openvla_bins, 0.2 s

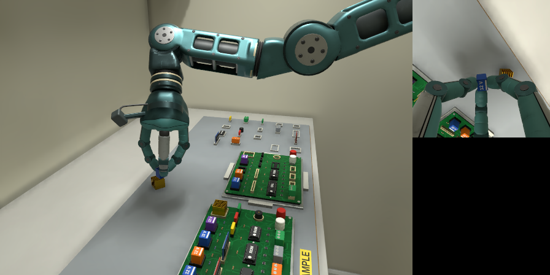R -86 60 634, -8 91 40, -9 -41 91, 10, tips 0 -14 151, 14 8 152, -8 5 150. Base. Camera 388, 0 -92 -38

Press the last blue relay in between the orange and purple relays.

126 122 136 137 74 118 0 128 128 128 128 128 128 128 128 128 128 128 128
